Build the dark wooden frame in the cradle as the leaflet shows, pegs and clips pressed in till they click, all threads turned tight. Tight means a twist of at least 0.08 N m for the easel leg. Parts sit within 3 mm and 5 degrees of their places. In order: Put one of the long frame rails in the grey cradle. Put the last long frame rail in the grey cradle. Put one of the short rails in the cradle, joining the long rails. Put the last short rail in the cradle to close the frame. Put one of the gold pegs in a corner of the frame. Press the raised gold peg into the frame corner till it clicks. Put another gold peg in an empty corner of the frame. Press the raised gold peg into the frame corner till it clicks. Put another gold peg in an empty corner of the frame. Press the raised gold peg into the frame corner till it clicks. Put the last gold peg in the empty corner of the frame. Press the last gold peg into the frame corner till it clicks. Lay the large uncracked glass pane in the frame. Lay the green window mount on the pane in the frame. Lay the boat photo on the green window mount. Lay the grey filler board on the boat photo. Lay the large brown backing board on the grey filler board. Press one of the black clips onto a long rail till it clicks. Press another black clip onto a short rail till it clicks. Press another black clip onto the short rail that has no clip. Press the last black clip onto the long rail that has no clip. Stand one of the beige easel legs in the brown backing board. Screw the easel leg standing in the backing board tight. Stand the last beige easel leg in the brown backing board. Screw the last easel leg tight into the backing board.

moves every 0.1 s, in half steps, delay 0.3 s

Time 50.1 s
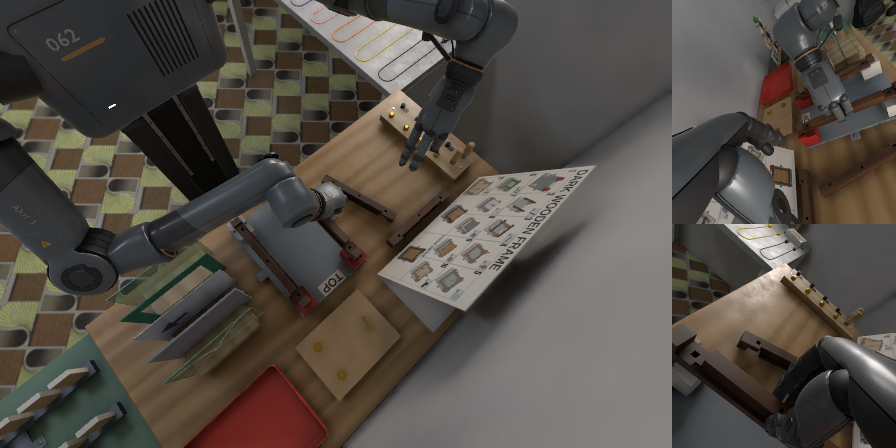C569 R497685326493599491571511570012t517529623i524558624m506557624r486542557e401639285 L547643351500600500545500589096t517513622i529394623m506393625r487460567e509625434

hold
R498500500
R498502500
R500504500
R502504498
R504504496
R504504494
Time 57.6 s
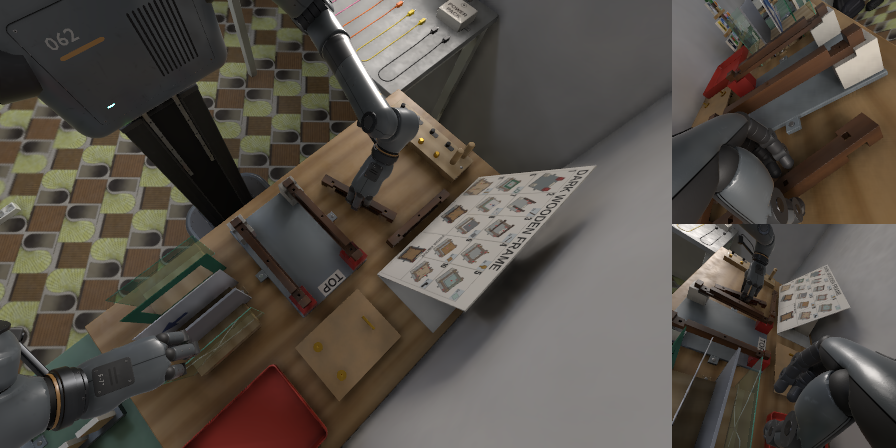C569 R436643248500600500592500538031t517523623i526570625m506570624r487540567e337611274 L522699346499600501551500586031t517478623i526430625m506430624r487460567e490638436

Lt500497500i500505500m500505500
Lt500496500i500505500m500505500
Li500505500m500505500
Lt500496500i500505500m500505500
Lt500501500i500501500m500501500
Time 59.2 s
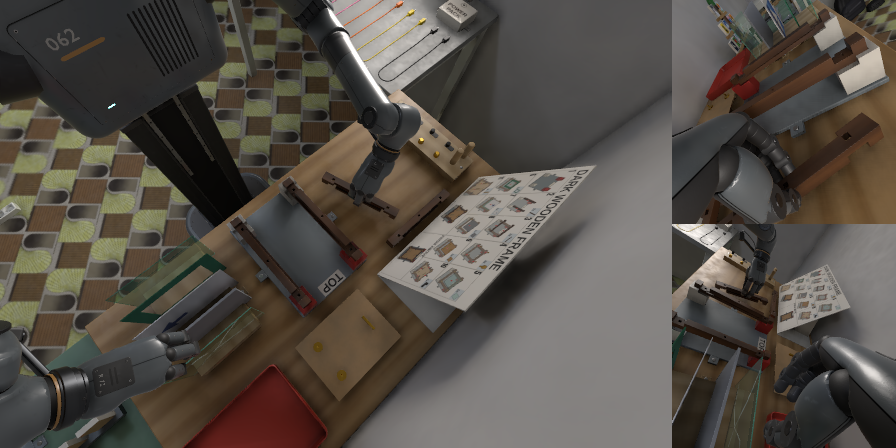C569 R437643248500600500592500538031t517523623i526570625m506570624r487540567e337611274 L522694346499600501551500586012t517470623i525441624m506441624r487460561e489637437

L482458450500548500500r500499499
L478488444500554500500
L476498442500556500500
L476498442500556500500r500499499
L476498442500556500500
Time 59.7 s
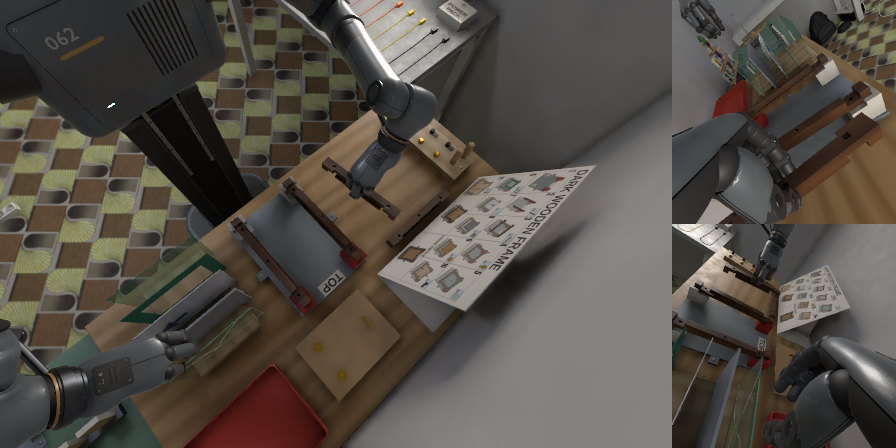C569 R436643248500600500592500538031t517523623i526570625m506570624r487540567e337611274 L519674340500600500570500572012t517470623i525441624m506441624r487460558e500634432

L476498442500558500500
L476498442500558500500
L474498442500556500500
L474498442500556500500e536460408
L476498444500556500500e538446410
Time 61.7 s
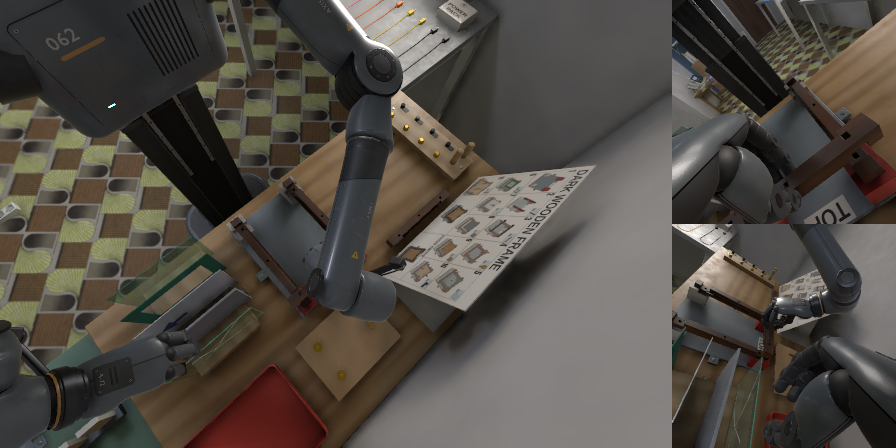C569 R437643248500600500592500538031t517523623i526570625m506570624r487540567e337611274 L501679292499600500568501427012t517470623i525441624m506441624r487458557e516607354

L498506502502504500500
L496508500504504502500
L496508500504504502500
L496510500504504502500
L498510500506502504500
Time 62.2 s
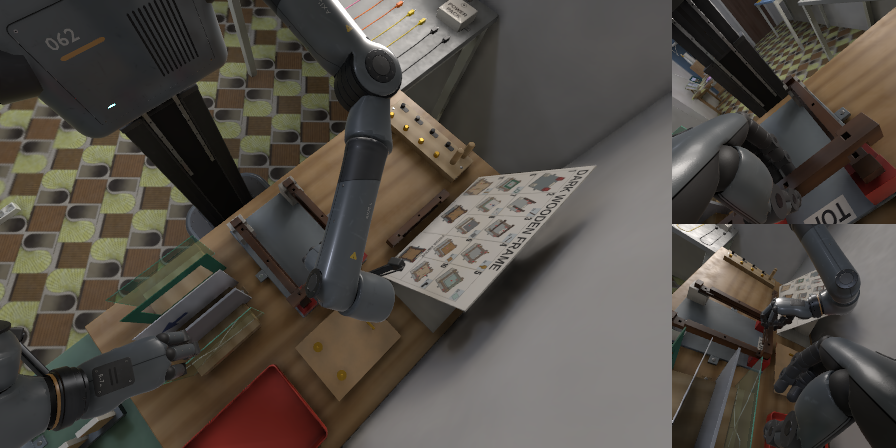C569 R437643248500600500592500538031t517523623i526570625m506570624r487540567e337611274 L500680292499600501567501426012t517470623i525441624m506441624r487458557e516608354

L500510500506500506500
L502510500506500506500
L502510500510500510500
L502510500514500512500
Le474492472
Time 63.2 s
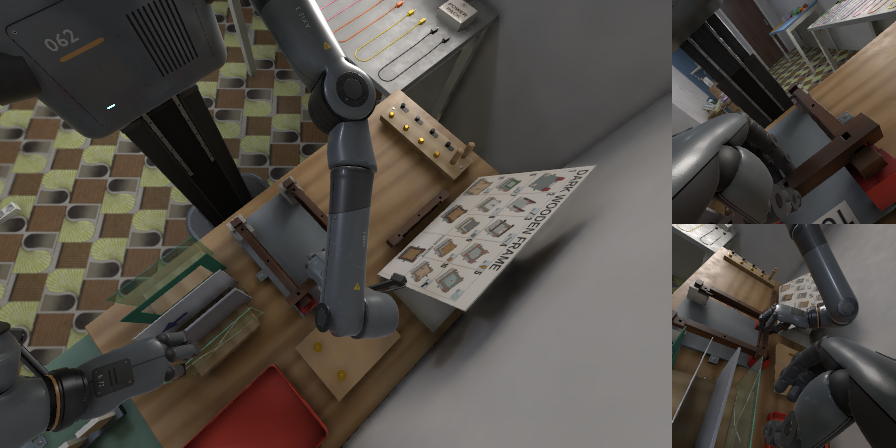C569 R436643248500600500592500538031t517523623i526570625m506570624r487540567e337611274 L499685292488598513564518425012t517470623i525441624m506441624r487458557e505608344

hold
hold
hold
L500502500
L498504500
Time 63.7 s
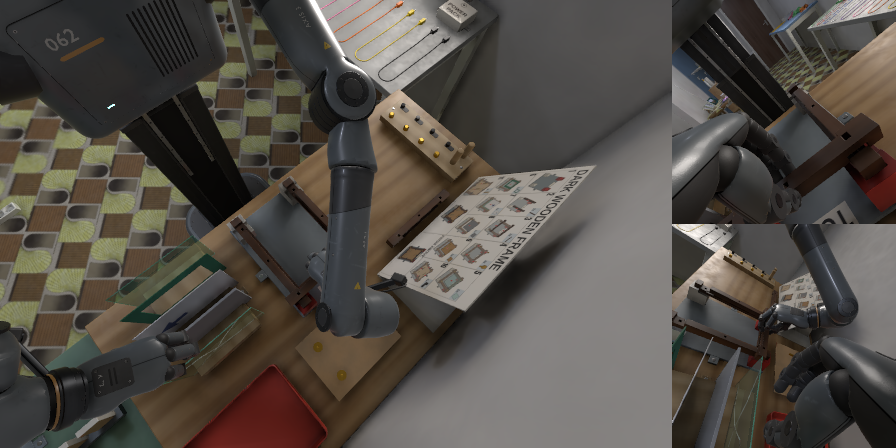C569 R436643248500600500592500538031t517523623i526570625m506570624r487540567e337611274 L499685292488598513564518425012t517470623i525441624m506441624r487458557e505608344

L498506498
L496504498
L494504496
hold
L498500498
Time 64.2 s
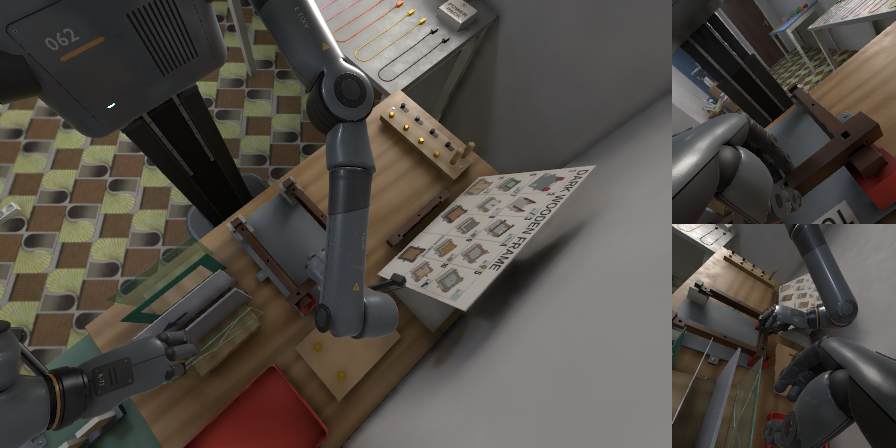C569 R436643248500600500592500538031t517523623i526570625m506570624r487540567e337611274 L499685292488598513564518426012t517470623i525441624m506441624r487458557e505608343

L502500500
L506502502
L508502502t502476491r500499500
L508502498
L504502494
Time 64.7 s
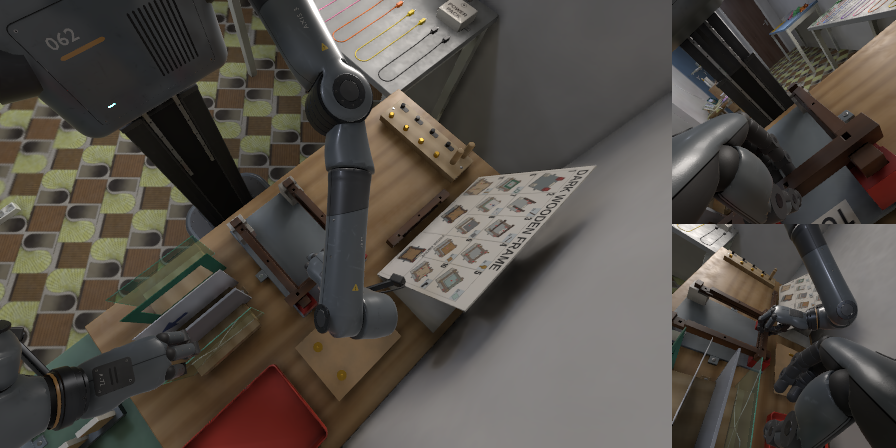C569 R436643248500600500592500538031t517523623i526570625m506570624r487540567e337611274 L499686292488598513564518425012t517470623i525441624m506442624r487458557e504608343

L500504494496500494500
L496504498488500490500
L496502502486500488500
L496502506486500488500
hold
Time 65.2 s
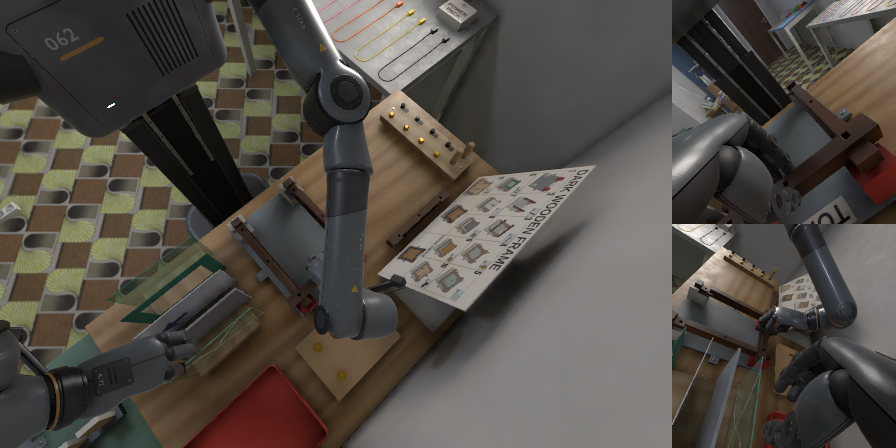C569 R436643248500600500592500538031t517523623i526570625m506570624r487540567e337611274 L500686291491599511565515425012t517469622i525440625m506441624r486457557e503608343

L498500504
L498500502500500500500
hold
hold
L500502500
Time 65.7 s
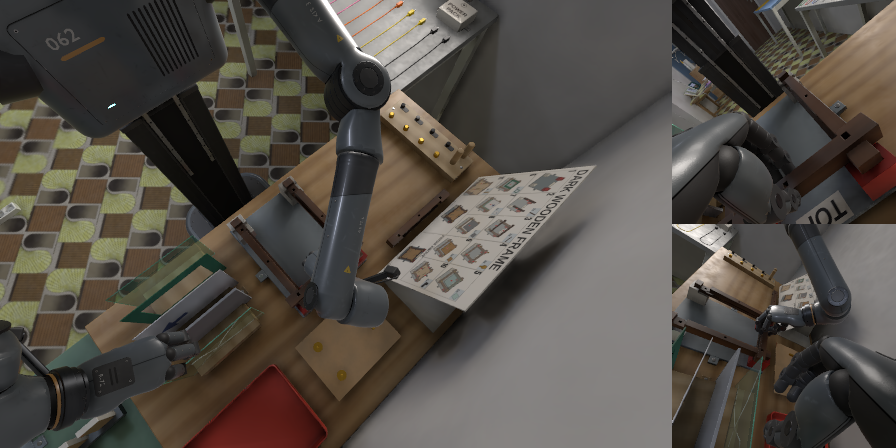C569 R436643248500600500592500538031t517523623i526570625m506570624r487540567e337611274 L499687292497600503565504424012t517469623i525440625m506441624r486457557e512609350

L500504500
L500506500
L500506500
hold
hold
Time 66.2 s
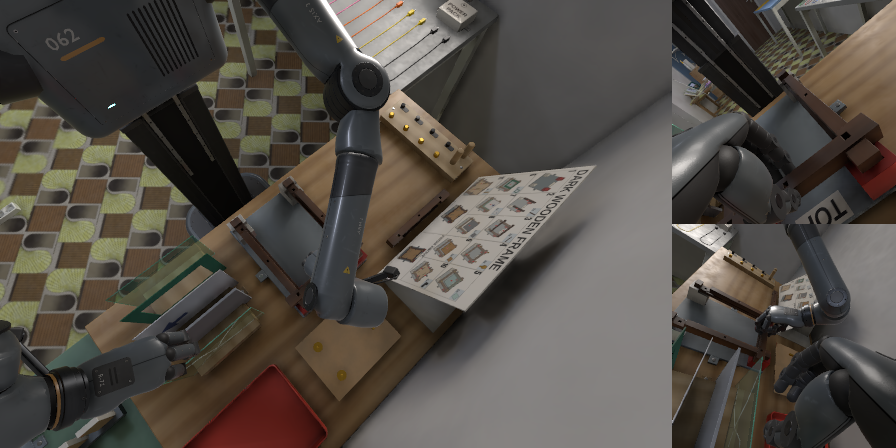C569 R436643248500600500592500538031t517523623i526570625m506570624r487540567e337611274 L499687292497600503565504424012t517469623i525440625m506441624r486457557e511609350

L500502502t501482494i499511496m500511495
L500504500t500493498i500504498m500504498
Lt500501500i500499500m500499500
L500500500i500498500
L500492500t500501500i500498500m500498500
L500484500t500501500i500498500m500498500
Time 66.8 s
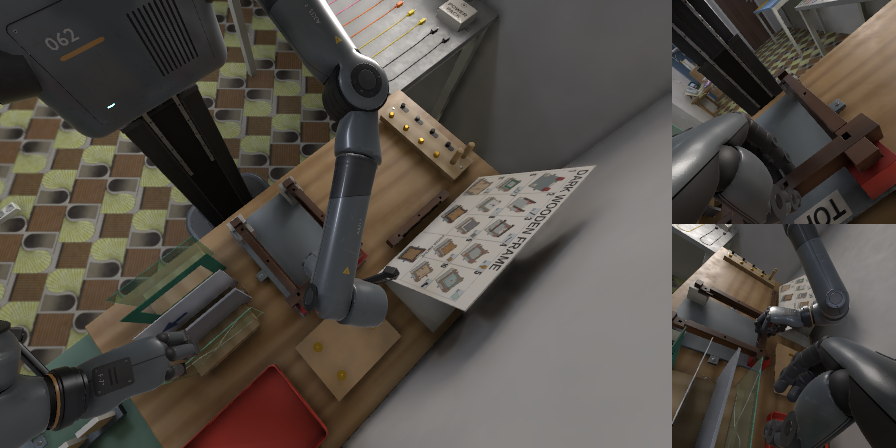C569 R436643248500600500592500538031t517523623i526570625m506570624r487540567e337611274 L499688292497600503565504424013t516470623i525441624m506441624r486457557e511610350

L500472500t500504500i501494500m500494500r500500501
L500468502t500509500i501490500m500489500r500501505
L500478502t500506500m500491500
Lr500501505
Lr500501505
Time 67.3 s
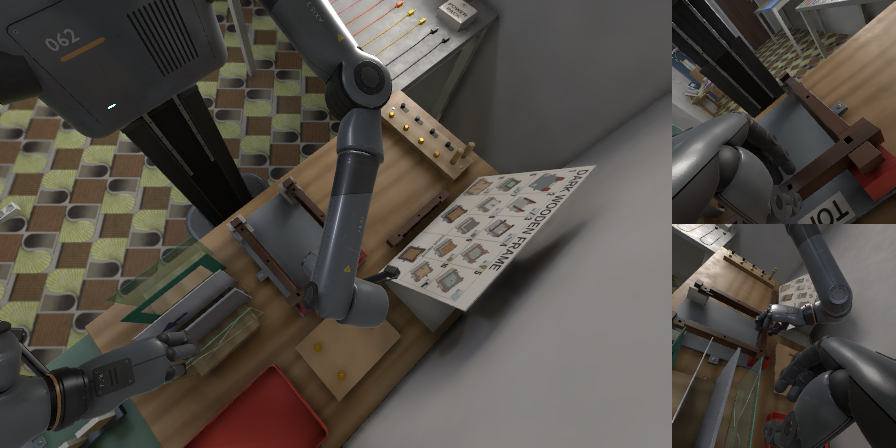C569 R436643248500600500592500538031t517523623i526570625m506570624r487540567e337611274 L499685292497600503565504424019t516473623i525437624m506437624r486457557e512609351

Lt500500501
L500496500r500501503
L500484500r500501502
L500468500
L500456500
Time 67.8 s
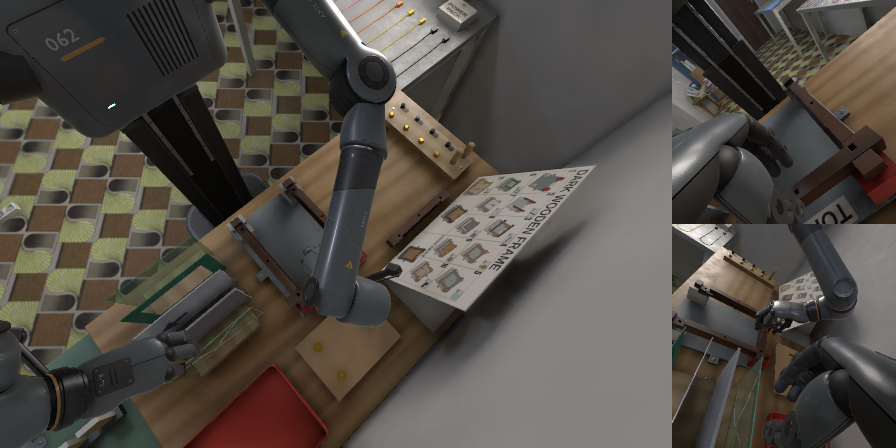C569 R436643248500600500592500538031t517523623i526570625m506570624r487540567e337611274 L499682292497600503565504424034t516479623i526428624m506428625r487459565e514608352

L500452500
L500460500e516472506
L498472502e512474500
L500486502e506486500
hold
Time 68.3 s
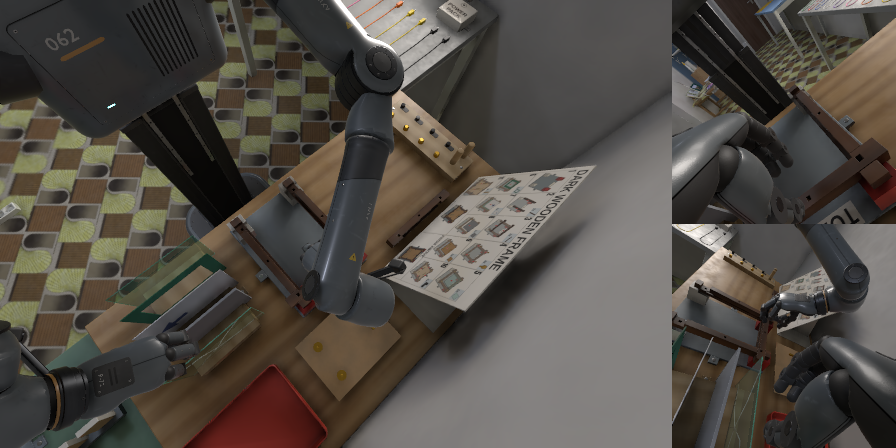C569 R436643248500600500592500538031t517523623i526570625m506570624r487540567e337611274 L499673292498600503565504424034t516479624i526428624m506428625r487460567e517605353

L500500500
hold
B499500500
L500500500 B490500500
B476500500
B462500500
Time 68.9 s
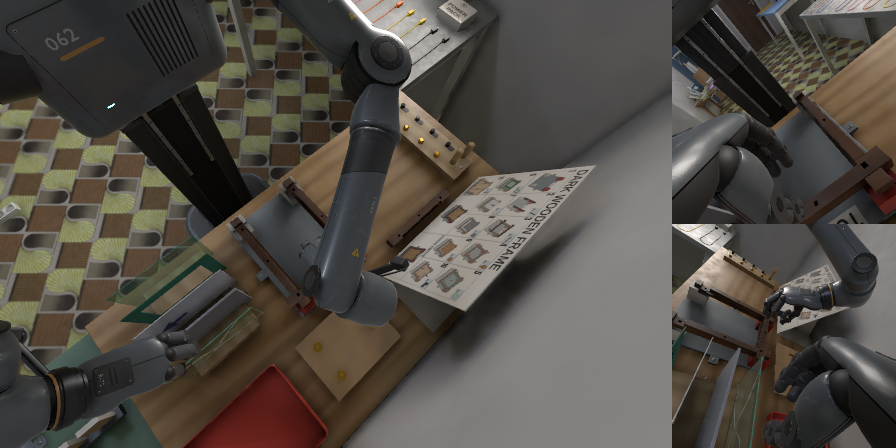C569 R436643248500600500592500538031t517523623i526570625m506570624r487540567e337611274 L499669292497600503565504424034t516479624i526428624m506428625r487460567e518601353

B455500500
B457500500
B467500500
B484500500
hold
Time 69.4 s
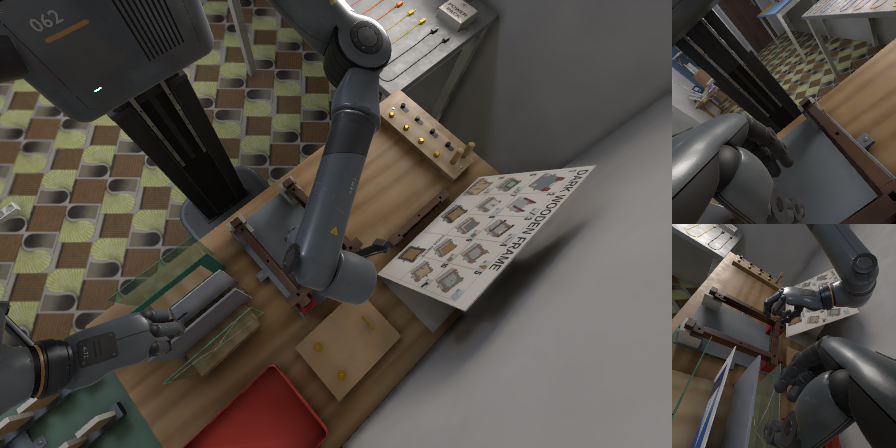C569 R427644258500600500592500538031t517523623i526570625m506570624r487540567e328611285 L490670303497600504565505424034t516479624i526428624m506428625r487460567e508601364

hold
hold
hold
hold
hold
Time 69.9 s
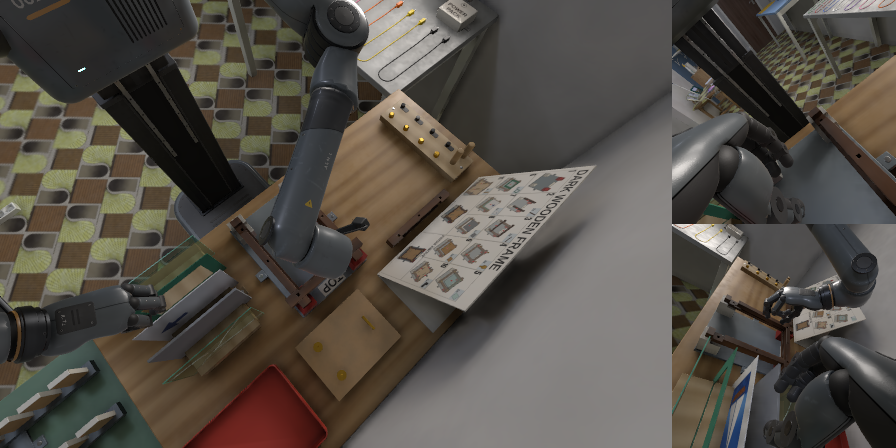C569 R421644265500600500592500538031t517523623i526570625m506570624r487540567e321611291 L484670309497600504565504424034t516479624i526428624m506428625r487460567e503601370

hold
hold
hold
L510500506500488500500t501502500i500498500m500498500
L522502512500474500500t501507500i501493500m500493500
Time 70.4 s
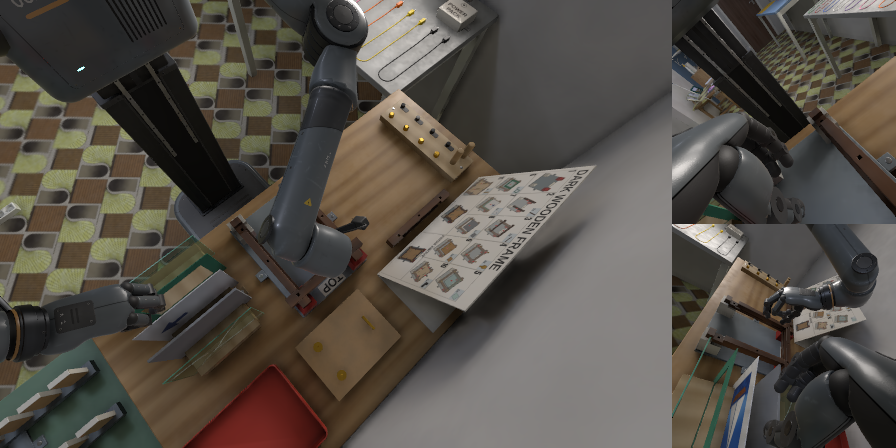C569 R421643265500600500592500538031t517523623i526570625m506570624r487540567e322611291 L484669310498600503565504424034t516479624i526428624m506428625r487460567e503601370

L536506514500460500500t500508500i501492500m500492500
L546510514500450502500
L550512514500444502500m500497500
L550510516500442502500
L550508516500442502500t500501500e526502556
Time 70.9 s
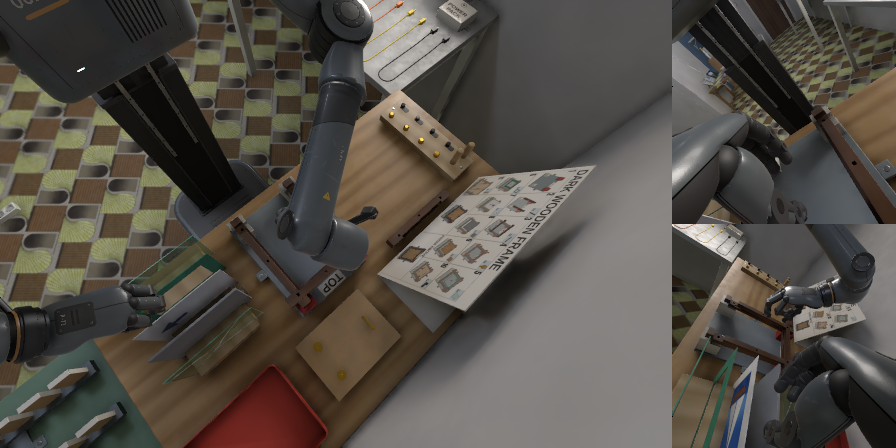C569 R421643265500600500592500538031t517523623i526570625m506570624r487540567e322611291 L488670311497600503578504437045t517484624i526422624m506423625r487460567e506602375

L548508516500442502500e524498556
L550510516500442500500e522500558
L550510514500442500500e518502562
L550510514498442502500e516502560
L550510516498442502500
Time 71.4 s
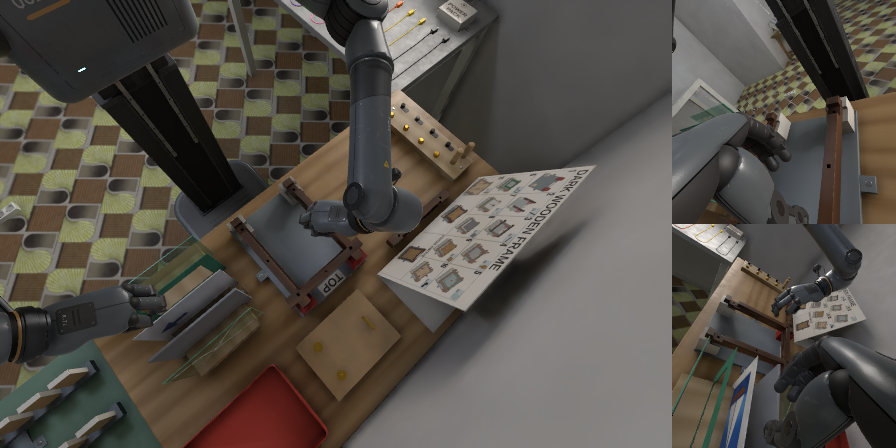C569 R421643265500600500592500538031t517523623i526570625m506570624r487540567e322611291 L502673315494600502599506487051t516487624i527420624m506420625r487460567e513603389

L548510516500444500500
L548510516500444500500
L550510516498442500500
L550510516498442500500e506490556
L550508516498442500500e504486554
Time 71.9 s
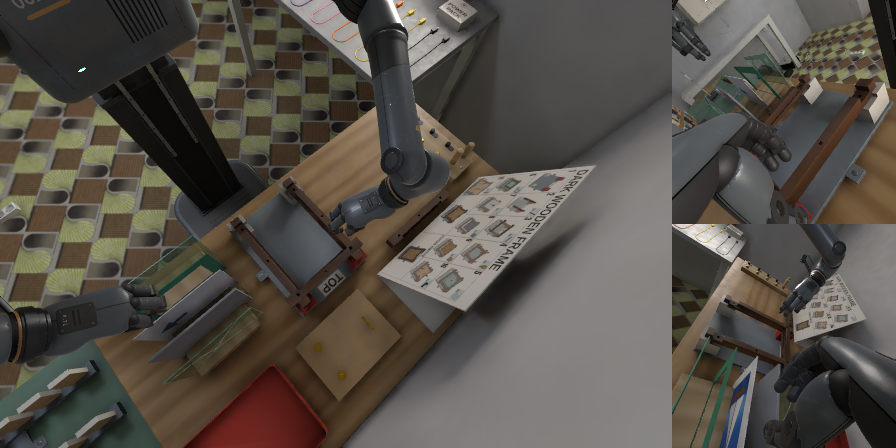C569 R421643265500600500592500538031t517523623i526570625m506570624r487540567e322611291 L515676319494600499591506541051t516487624i527420624m506420625r487460567e517604406

L548510516498444500500e500488552
L548510516498444500500e500488546
L550510516498442500500e500484542
L550508516498442500500
L548508514498442500500
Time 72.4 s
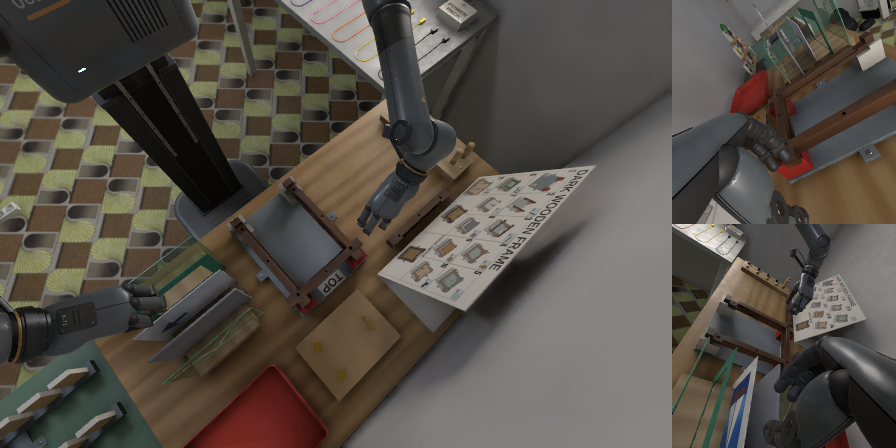C569 R421643265500600500592500538031t517523623i526570625m506570624r487540567e322611291 L529678323495600496556506583051t516487624i527420624m506420625r487460567e517601420

L548510516498442500500
L548510516498442498500
L546510514498442498500
L544510512498442500500
L546510514498442500500
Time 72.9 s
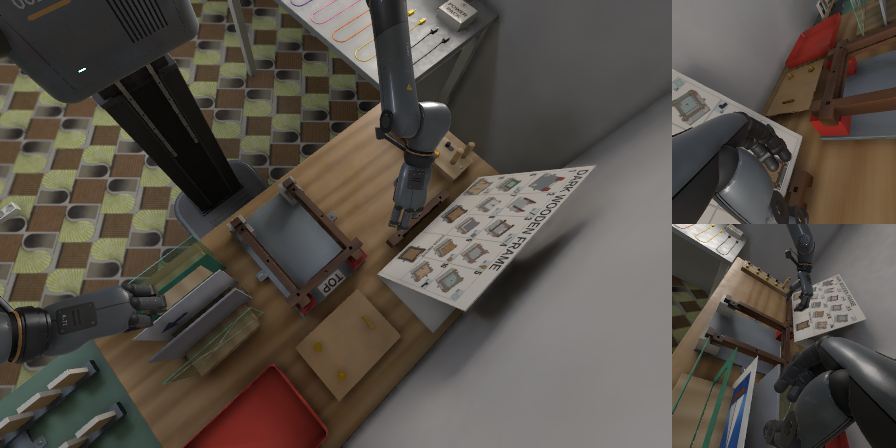C569 R421643265500600500592500538031t517523623i526570625m506570624r487540567e322611291 L542681327498600493504507600051t516487624i527420624m506420625r487460567e517597429

L546512514500442498500
L544516514500446498500
L538520512500454498500
L524526506500472498500
L508530502500488498500
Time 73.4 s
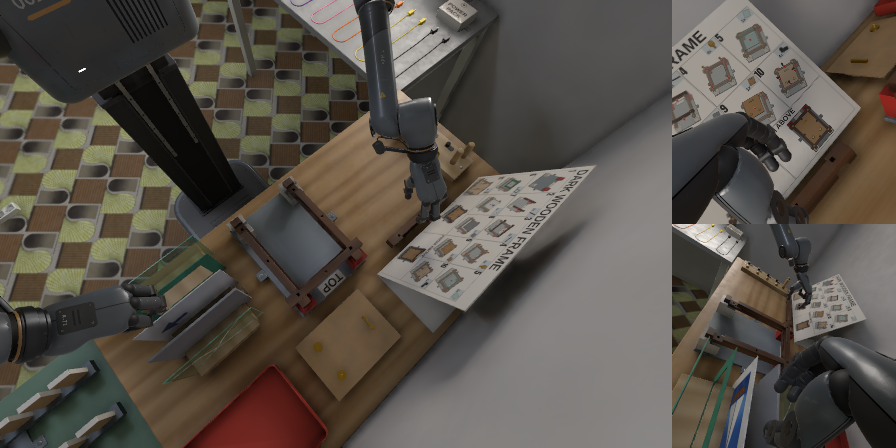C569 R421643265500600500592500538031t517523623i526570625m506570624r487540567e322611291 L555684331502600493452507587051t516487624i527420624m506420625r487460567e513607434

L502522502
hold
hold
hold
L500516496t500495500i500505500m500505500
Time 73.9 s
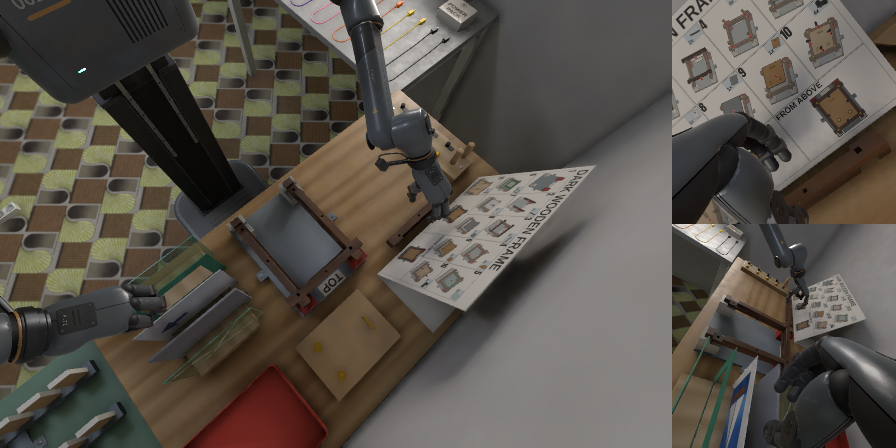C569 R421643265500600500592500538031t517523623i526570625m506570624r487540567e322611291 L561690333505600493433508574051t516487624i527420624m506420625r487460567e509616433

L500532494498500500500
L498536494t500495500m500505500
L500532496498500498500t500495500i500504500m500505500
L500526498t500496500i500504500m500505500
L500518500t500496500i500504500m500505500
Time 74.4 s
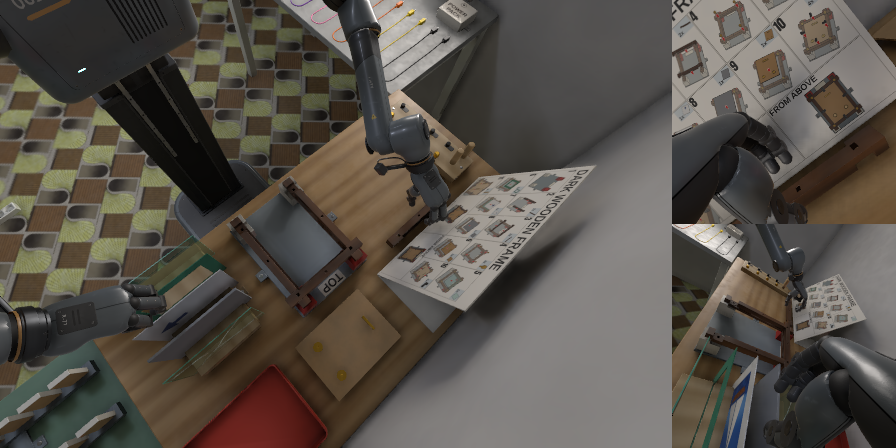C569 R421643265500600500592500538031t517523623i526570625m506570624r487540567e322611291 L561694332505600493433509574043t517483624i526424624m506424625r487460567e508618431

L500510500t500495500i500504500m500505500
L502508500t500495500i500504500m500505500
L500504500t500495500i500504500m500505500
Lt500495500i500504500m500505500
Lt500495500i500504500m500505500
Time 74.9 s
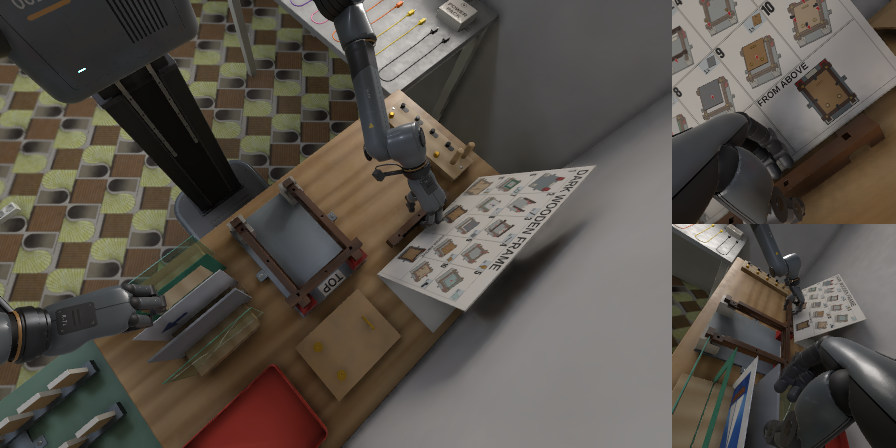C569 R421643265500600500592500538031t517523623i526570625m506570624r487540567e322611291 L561700332506600492433510574030t517477624i526429624m506431625r487460567e506622429

Lt500495500i500504500m500505500
Lt500495500i500504500m500505500
Lt500499500i500504501m500501500
Li500504500
L500500500i500505500
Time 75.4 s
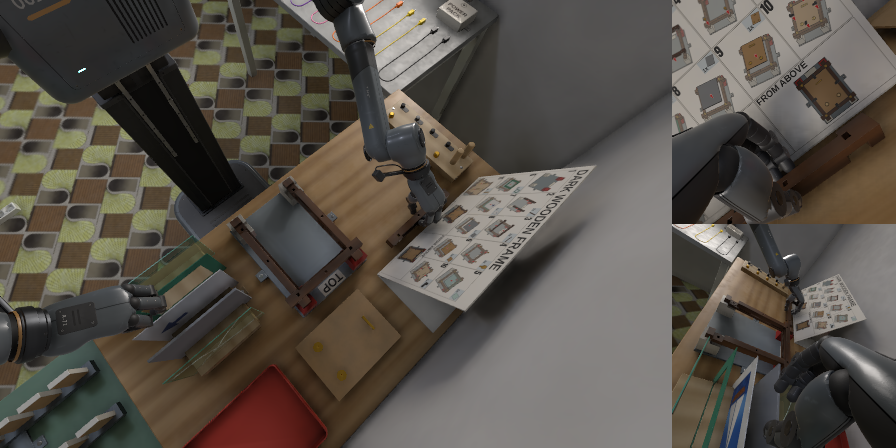C569 R421643265500600500592500538031t517523623i526570625m506570624r487540567e322611291 L561700332506600492433510574017t517471624i525435624m506438625r487460567e506623428

Lt501493498i500503499m500503499
Lt502483495i499507498m500508497r500499498
Lt503474491i499511496m500512495r500500497
Lt503472489i499513495m500513494
L500496500t503473490r500500497
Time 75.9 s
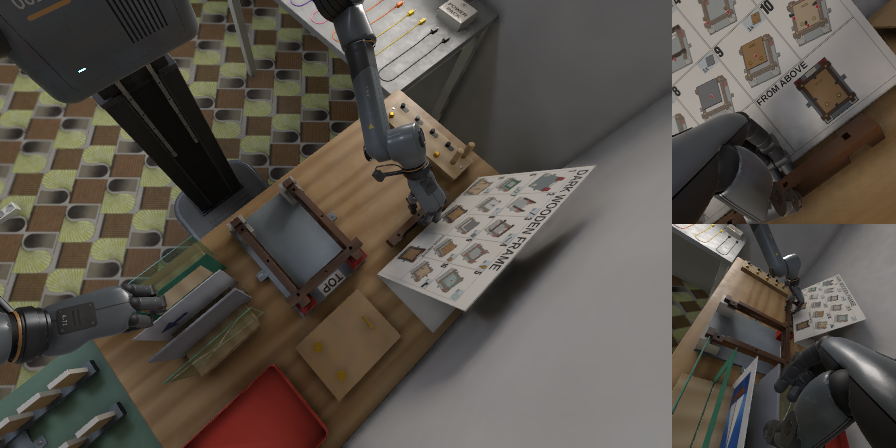C569 R421643265500600500592500538031t517523623i526570625m506570624r487540567e322611291 L561700332506600492433510574015t517470624i525439625m506439625r487460567e506622428

L500476500t503474490i499514495r500500497
L500450500r500500497
L500424500i499513495r500500497
L500406502
L500394502r500499497e526438526
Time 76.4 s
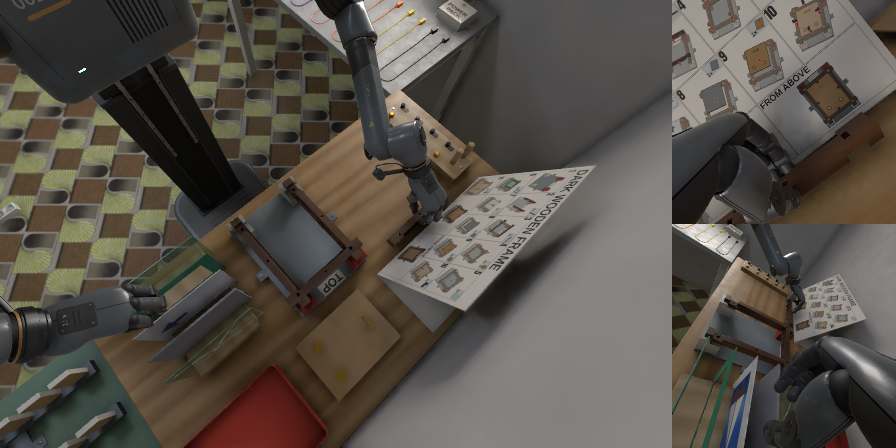C569 R421643265500600500592500538031t517523623i526570625m506570624r487540567e322611291 L561696332506600492433510574012t516468624i525439625m506439625r487460562e506622429

L492398500e522440524
L462420500e510458526
L430446500r500499499e498480528
L408476500500498502500e490500526
L398500500e486514520
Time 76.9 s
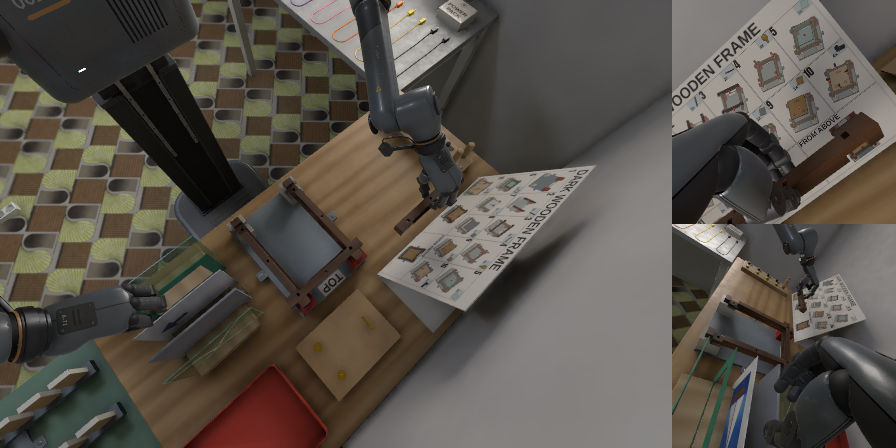C569 R421643265500600500592500538031t517523623i526570625m506570624r487540567e322611291 L560671332506599492433510574012t516468624i525439625m506439625r487459558e512608436

L396512500e484524514
L394514498e484528510
L392514498e482532506
L394512498e482536500
L394512492e480542490
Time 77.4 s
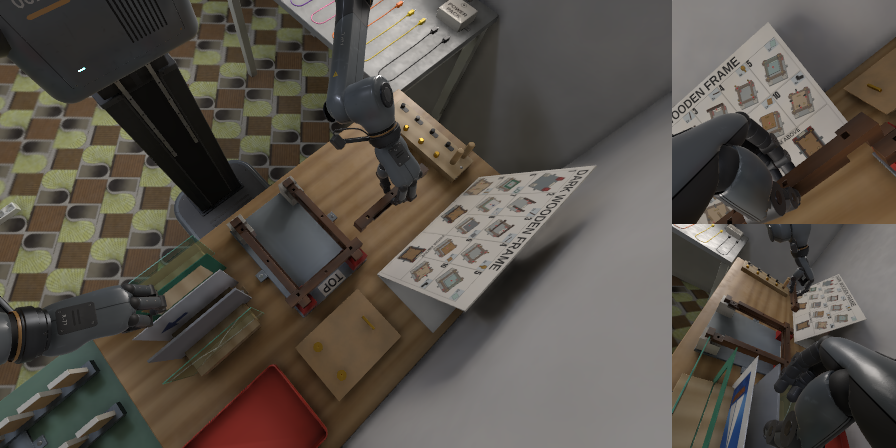C569 R421643265500600500592500538031t517523623i526570625m506570624r487540567e322611291 L533668332506600492433510573012t516468624i525439625m506439625r487458557e509609443

L396512486e480546480
L396510480e478550470
L396512480e476552464
L394512486e472550466
L394510496e468548472
